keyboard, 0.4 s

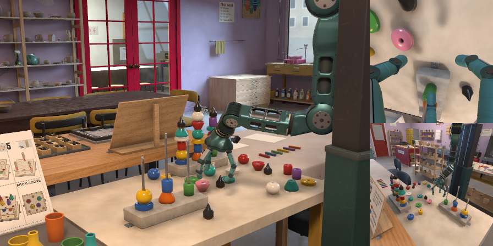R 87 453 1437, -22 97 6, 22 11 -97, 94, tips 0 -55 153, 48 28 153, -48 28 153. Base. Camera 549, 0 19 98, 100 1 0

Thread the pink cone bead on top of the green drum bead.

> a7 f25 w70 k1 q1 l4
